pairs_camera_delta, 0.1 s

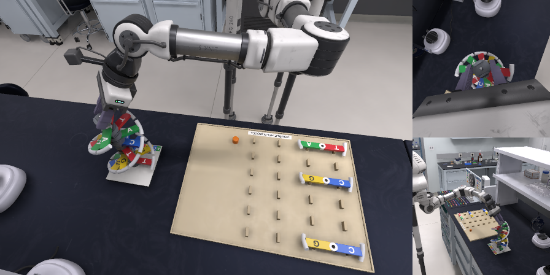R -256 -49 529, -55 63 54, -38 -77 51, 38. Base. Camera 668, -6 -53 -84

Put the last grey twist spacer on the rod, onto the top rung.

position x=+1 y=+8 z=+13 grip=-10
